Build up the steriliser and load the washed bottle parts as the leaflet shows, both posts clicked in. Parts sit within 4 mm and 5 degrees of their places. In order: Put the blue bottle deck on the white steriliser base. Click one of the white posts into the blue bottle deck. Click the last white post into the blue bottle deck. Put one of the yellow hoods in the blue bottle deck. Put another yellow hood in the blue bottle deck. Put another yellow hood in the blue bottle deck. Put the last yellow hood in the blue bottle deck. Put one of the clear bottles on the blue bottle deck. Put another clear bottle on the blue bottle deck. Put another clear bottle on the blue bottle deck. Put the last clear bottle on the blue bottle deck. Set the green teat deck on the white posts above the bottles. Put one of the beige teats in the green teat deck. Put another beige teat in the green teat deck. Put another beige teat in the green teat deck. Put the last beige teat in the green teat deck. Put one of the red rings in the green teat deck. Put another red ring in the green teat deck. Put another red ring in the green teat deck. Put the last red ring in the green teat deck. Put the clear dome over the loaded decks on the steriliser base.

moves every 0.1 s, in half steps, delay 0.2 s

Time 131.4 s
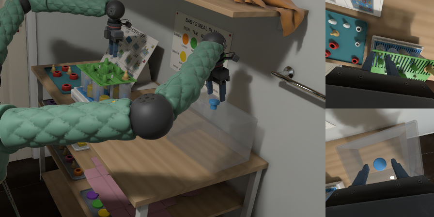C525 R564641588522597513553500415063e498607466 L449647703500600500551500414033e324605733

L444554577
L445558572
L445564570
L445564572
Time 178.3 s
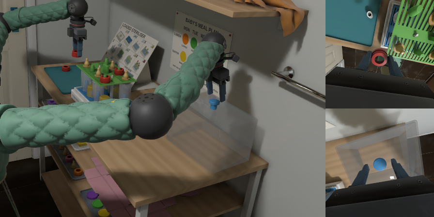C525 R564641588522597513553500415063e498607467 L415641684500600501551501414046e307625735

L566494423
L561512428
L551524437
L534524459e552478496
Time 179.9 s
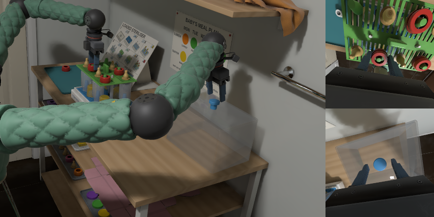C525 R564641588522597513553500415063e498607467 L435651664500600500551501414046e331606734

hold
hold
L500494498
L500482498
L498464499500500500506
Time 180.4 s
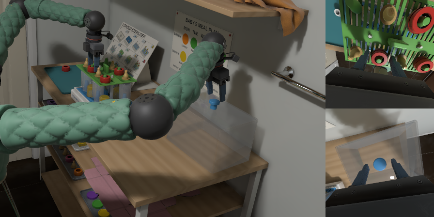C525 R564641588522597513553500415063e498607467 L435652664500600500551500414058e331606734

L499436504e507486496
L497420515500498500500e503488497
L495434540500492500500
L488460564500486500500
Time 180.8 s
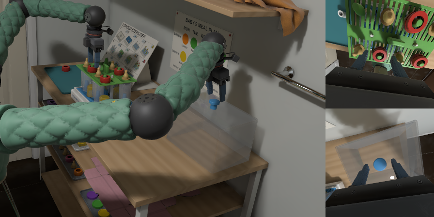C525 R564641588522597513553500415063e498607467 L435642665500600500551500414064e330604733

L479492587500482500500
L473518597502482500500
L467534598502482500500e449572512
L461538595502480500500
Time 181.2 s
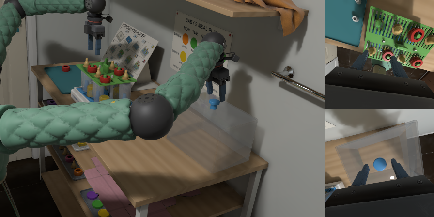C525 R564641588522597513553500415063e498607467 L432637680500600499560499420064e319612735

L458540592502480500500
L455542591502480500500
L453546589500482502500
L453546587500482502500
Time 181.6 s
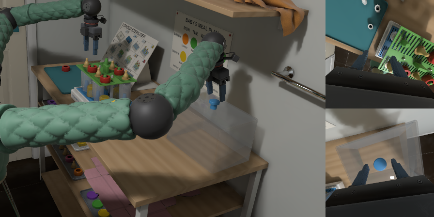C525 R564641588522597513553500415063e498607466 L423646702501600500571499430064e305630736

L450548586502482500500
L448548584502482500500
L446548585502482500500
L446550585502480500500e453554482
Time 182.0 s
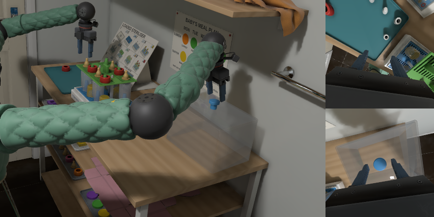C525 R564641588522597513553500415063e498607467 L413657721500600500580499440064e293646733

L446550585502480501500
L446548585502482501500
L445546583502482500500
L443548583500482500500
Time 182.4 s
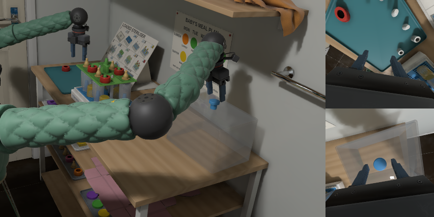C525 R564641588522597513553500415063e498608467 L403667737500600500587500451064e285656730

L443548581500482500500
L445546581502482500500e471524482
L448544576502482500500
L452540567502484501500
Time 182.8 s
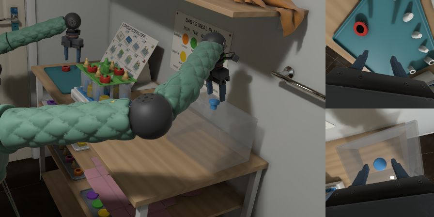C525 R564641588522597513553500415063e498607467 L389680758500600499594499465064e275669723

L462528550502488501500
L476516530502492500500
L491504514
hold
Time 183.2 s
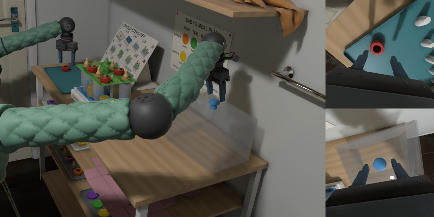C525 R564641588522597513553500415063e498607466 L380688771500600499597500475064e271673721

hold
hold
L500506498
L500518498
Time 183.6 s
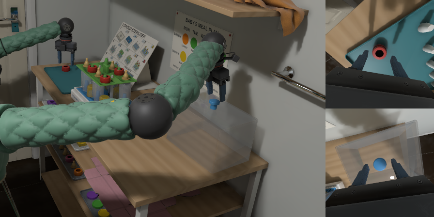C525 R564641588522597513553500415063e498607467 L379689772500600500597500476064e271673721

L500526498
L500526498
L500518498e499488502
L498508499e501488504
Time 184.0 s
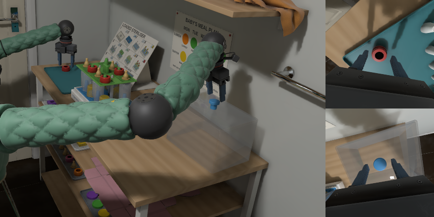C525 R564641588522597513553500415063e498607467 L380693772500600500597500475064e270675720

hold
L500498498
L500496498500500500460
L500496498500500500460
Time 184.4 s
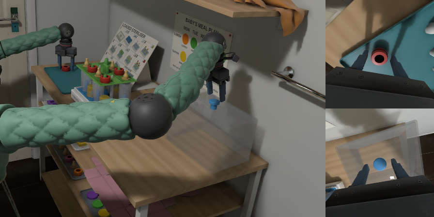C525 R564641588522597513553500415063e498608467 L380696772500600500597500475064e270674720

L500496498500500500460
L499496496500500500460
L497496497500500500490
L498496499500500500490
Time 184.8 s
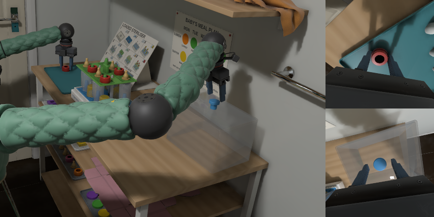C525 R564641588522597513553500415063e498608467 L380696772500600500597500475046e270674720

L500494498502500500490
L501480496
L506464488500502500500
L520446471500508500500
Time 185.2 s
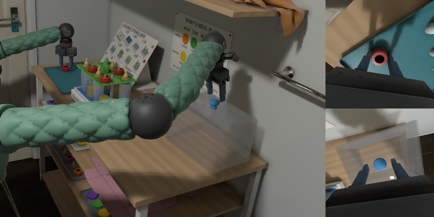C525 R564641588522597513553500415063e498608467 L380695772500600501597500476046e270674720

L536436453500514500500
L549434435500518500500
L558438423500520500500e542450529
L559444420498520500500e542444529
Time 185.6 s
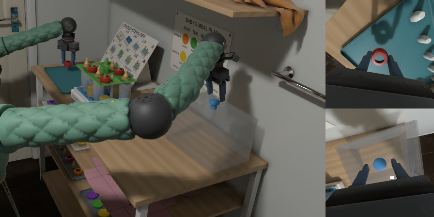C525 R564641588522597513553500415063e498608466 L387683763500600501594500467046e275670723

L561444420498522500500e546438530
L563444418500522500500
L561444420500522500500
L559444420498520499500
